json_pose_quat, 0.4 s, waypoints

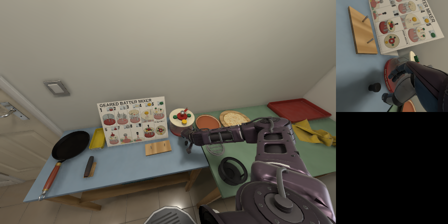R 459 -289 76, 11 -31 -94, 94 34 0, 36, tips 12 15 104, 20 63 106, 6 64 105, -8 34 55, -18 33 50. Base. Head -21 44. Camera 127 -32 707, 67 -25 -70, -36 -93 0
{"arm": {"position": [0.459, -0.289, 0.076], "rotation": [0.137, 0.568, 0.806, -0.096], "gripper": 0.036, "thumb": [0.012, 0.015, 0.104], "index": [0.020, 0.063, 0.106], "middle": [0.006, 0.064, 0.105], "ring": [-0.008, 0.034, 0.055], "little": [-0.018, 0.033, 0.050]}, "base": [0.000, 0.000, 0.000], "head": [-0.363, 0.769]}

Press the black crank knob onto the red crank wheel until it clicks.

{"arm": {"position": [0.459, -0.289, 0.047], "gripper": 0.033, "thumb": [0.012, 0.017, 0.104], "index": [0.020, 0.060, 0.106], "middle": [0.006, 0.061, 0.105], "little": [-0.017, 0.033, 0.050]}}
